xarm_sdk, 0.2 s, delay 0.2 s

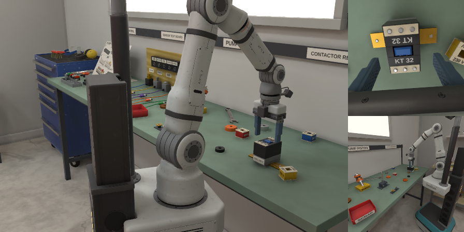R 431 132 108, 0 0 -100, 30 -95 0, 82. Camera -245 -931 567, 28 91 -30, 96 -30 -1
arm.set_servo_cartesian([430.7, 131.8, 108.2, 179.7, 0.1, 17.7])
arm.set_gripper_position(634)

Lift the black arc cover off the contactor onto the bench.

arm.set_servo_cartesian([438.4, 137.4, 60.5, 179.8, 0.0, 17.8])
